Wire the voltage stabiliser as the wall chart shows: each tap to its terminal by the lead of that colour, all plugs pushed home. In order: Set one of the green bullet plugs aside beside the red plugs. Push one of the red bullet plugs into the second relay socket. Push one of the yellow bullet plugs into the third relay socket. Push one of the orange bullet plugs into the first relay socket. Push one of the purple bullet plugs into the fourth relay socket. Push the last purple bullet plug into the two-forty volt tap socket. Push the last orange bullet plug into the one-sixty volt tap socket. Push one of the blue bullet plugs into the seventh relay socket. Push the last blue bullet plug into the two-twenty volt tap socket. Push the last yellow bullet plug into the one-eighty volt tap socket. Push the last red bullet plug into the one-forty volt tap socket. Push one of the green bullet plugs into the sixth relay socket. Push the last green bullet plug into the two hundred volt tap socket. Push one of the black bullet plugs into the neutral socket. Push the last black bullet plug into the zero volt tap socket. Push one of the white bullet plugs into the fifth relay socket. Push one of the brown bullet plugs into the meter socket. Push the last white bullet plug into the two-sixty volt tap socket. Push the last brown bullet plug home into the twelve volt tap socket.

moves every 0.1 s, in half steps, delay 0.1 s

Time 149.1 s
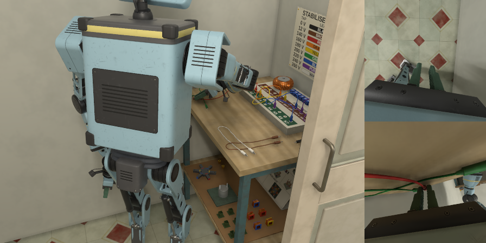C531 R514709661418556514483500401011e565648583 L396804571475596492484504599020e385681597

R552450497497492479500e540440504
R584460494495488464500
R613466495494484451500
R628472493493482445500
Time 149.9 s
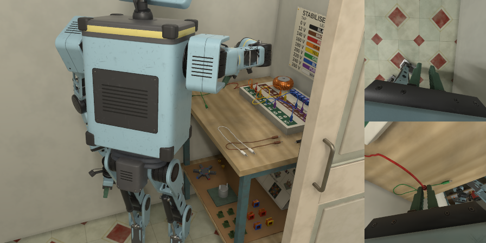C531 R552692659461592500502501400010e578621585 L396804571475596492484504599020e385681596

R641460498505480439500
R641458498507482440500
R640462500509482440500e518454484
R640466502511480441500
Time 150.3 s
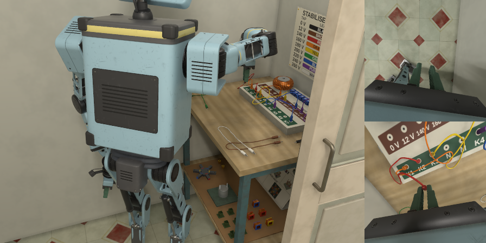C531 R582684658504600501516501401010e581610583 L396804571475596492484504599020e385681596

R636476501512482443500
R625490503514484446500
R594516503512486460500
R559538503509490473500
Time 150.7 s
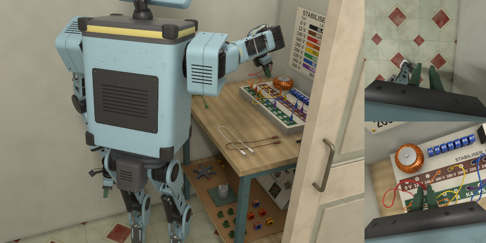C531 R611679659543589513529500404010e586605579 L396804571475596492484504599020e385681597

R529556501503494486500
R506562501
R498550500
R498534500
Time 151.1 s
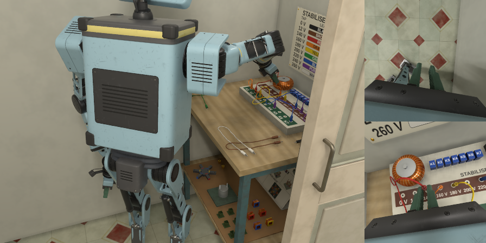C531 R619689659553583518533500406010e585612580 L396804571475596492484504599020e385681597

R500516500
hold
R500500500
hold
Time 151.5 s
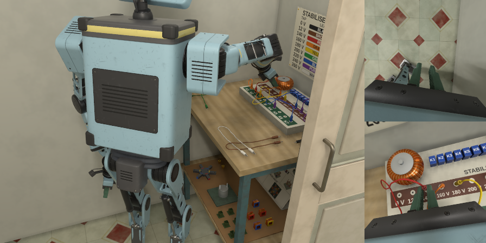C531 R619694659553583519533500406010e584614580 L396804571475596492484504599020e385681597

R500502500
R500508500
R498512500500500502500
R498514501
R500514502
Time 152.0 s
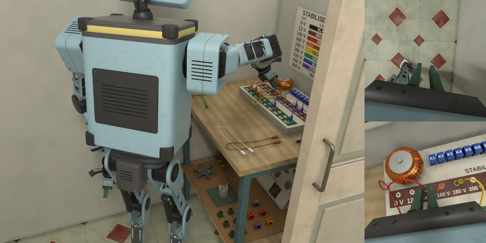C531 R619695659552583518533500406010e584615581 L396804571475596492484504599020e385681596

R500516500
R500514500
R500512500
R500510500
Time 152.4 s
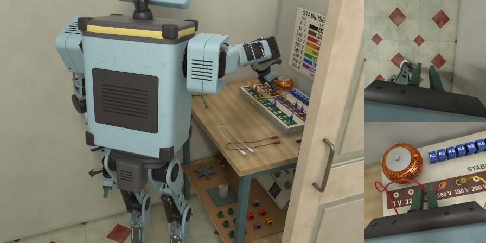C531 R619698659552583518533500406010e583617582 L396804571475596492484504599020e385681597

hold
hold
hold
R500514500
R500522500
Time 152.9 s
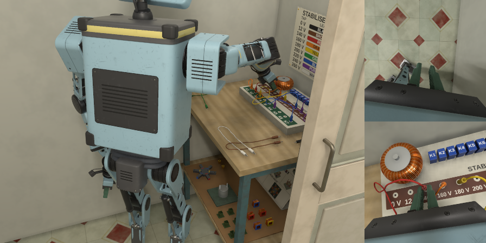C531 R619699659553583518533500406010e582618582 L396804571475596492484504599020e385681596

R500526500
R500526500
R500526500
R500516500
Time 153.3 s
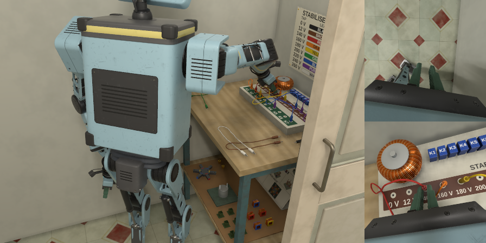C531 R619702659554582518533500406011e581620582 L396804571475596492484504599020e385681596

R500512500
R500506500
hold
R500504500
hold
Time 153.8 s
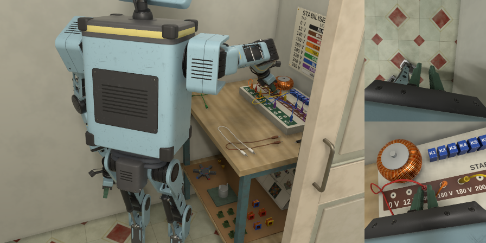C531 R619702659553583518533500406010e581620582 L396804571475596492484504599020e385681596

hold
R500504500500500502519
hold
R500504500
hold
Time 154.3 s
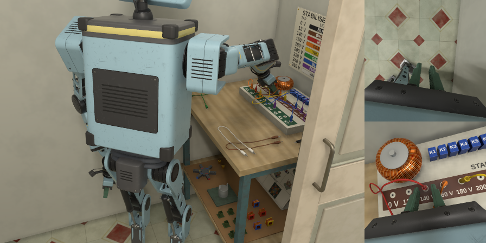C531 R619702659552583518533500406029e581620582 L396804571475596492484504599020e385681597

R498496500
R495488497
R489472495
R483456494
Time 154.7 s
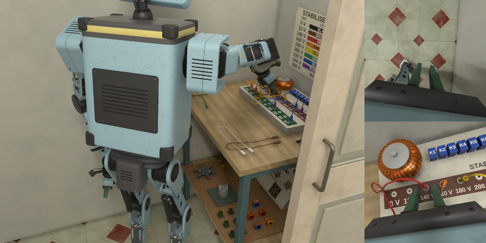C531 R618700659552583518533500406029e582619582 L396804571475596492484504599020e385681597

R475444492
R470440488499498504500
R455444482495492511506e523448475
R437448474490484522500
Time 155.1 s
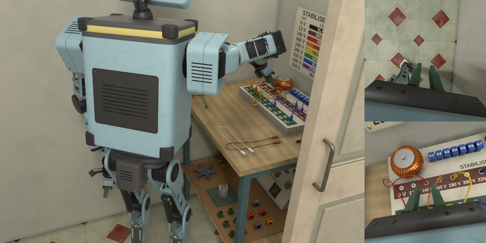C531 R612688657550584519535500406029e587610578 L396804571475596492484504599020e385681597

R415458462483474535506
R394472453474466545500
R380484445469460550500
R374494442464458551500
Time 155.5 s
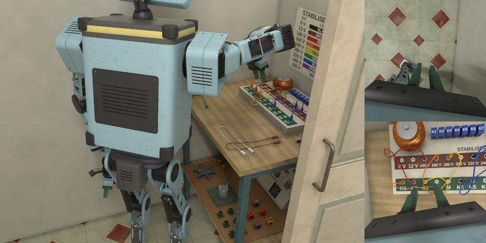C531 R593680648523596514554499416039e592602570 L396804571475596492484504599020e385681596

R373498439459458549500
R374500437453458546500
R378500436452458544500
R386498438453460538500e466520545
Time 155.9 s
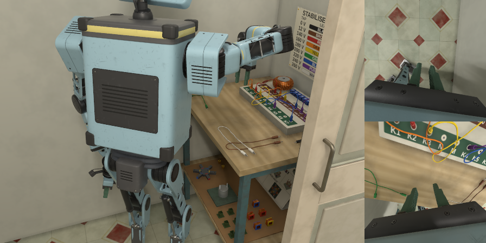C531 R566679634489598485577499437039e592603571 L396804571475596492484504599020e385681596

R406498447460466529500e464518545
R433498463468476519500e470516536
R462502478481486512500e482514524
R484500492
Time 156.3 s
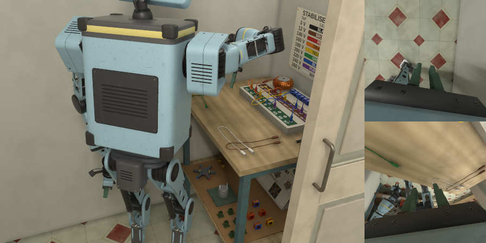C531 R549678624479588457590500455039e586607579 L396804571475596492484504599020e385681596

R496498499498500501500
hold
hold
B504500505
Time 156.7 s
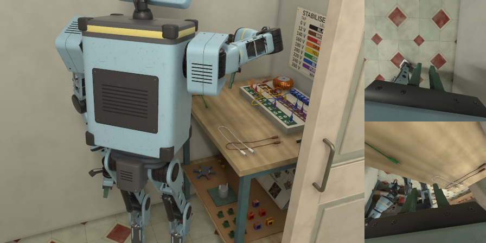C531 R548678624478587455590500456039e585607580 L396804571475596492484504599020e385681597

B515500519
R501502502 B528500537
B535500547
B534500544
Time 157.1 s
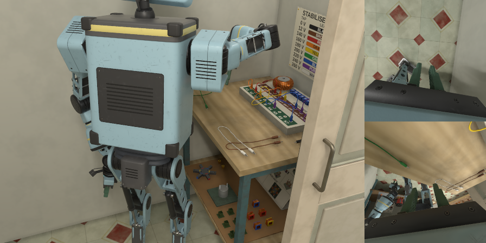C531 R544678637482587454593500463039e584607592 L396803573476597491477504597020e383681598

B523500530
hold
hold
hold
